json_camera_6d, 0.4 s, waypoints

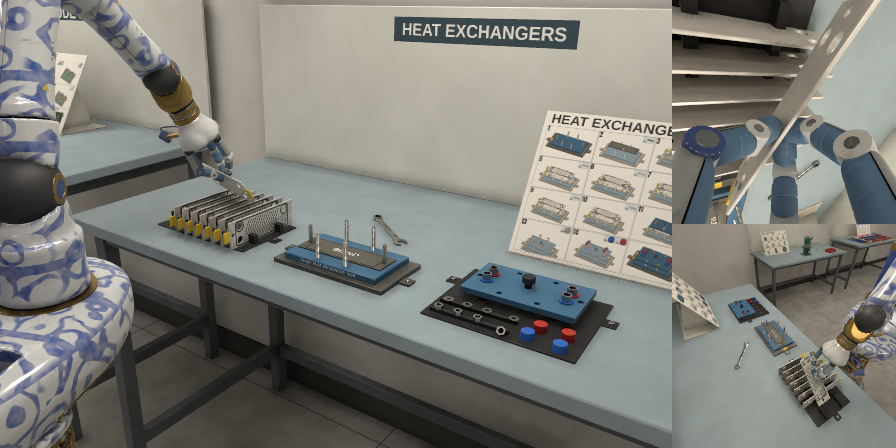R -249 -112 1363, 38 72 58, 71 -63 32, 0, tips 0 -10 146, 5 3 146, -5 3 146. Base. Camera 496, -1 -94 -35
{"arm": {"position": [-0.249, -0.112, 1.363], "rotation": [-0.596, -0.293, 0.747, 0.707, -0.633, 0.316], "gripper": 0.000, "thumb": [0.000, -0.010, 0.146], "index": [0.005, 0.003, 0.146], "middle": [-0.005, 0.003, 0.146]}, "base": [0.000, 0.000, 0.000]}

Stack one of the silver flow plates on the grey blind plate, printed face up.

{"arm": {"position": [-0.230, -0.101, 1.352], "rotation": [-0.790, -0.221, 0.571, 0.504, -0.765, 0.401], "gripper": 0.021, "thumb": [0.000, 0.011, 0.133], "index": [-0.020, -0.012, 0.124], "middle": [0.020, -0.011, 0.124]}, "base": [0.000, 0.000, 0.000]}
